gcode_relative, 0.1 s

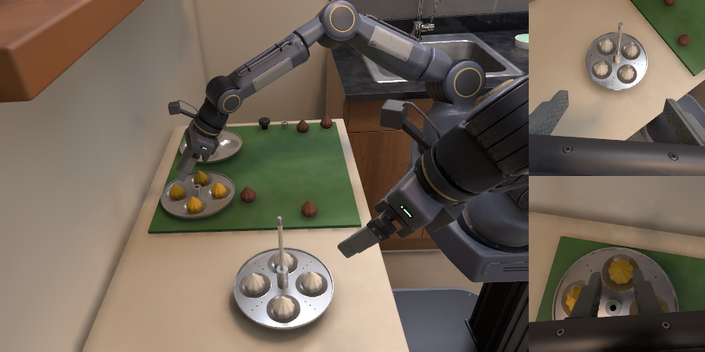R 751 -49 93, 56 15 -81, 25 -97 0, 34. L 382 370 283, 44 -37 -82, -64 -77 0, 110. Base. Camera 496 783 659, 5 -81 -58, -100 -2 -6

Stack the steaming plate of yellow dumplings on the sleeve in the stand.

T1 G91 G1 X-5.8 Y0.4 Z1.0 A0.5 B-0.8 C4.2 S34.4
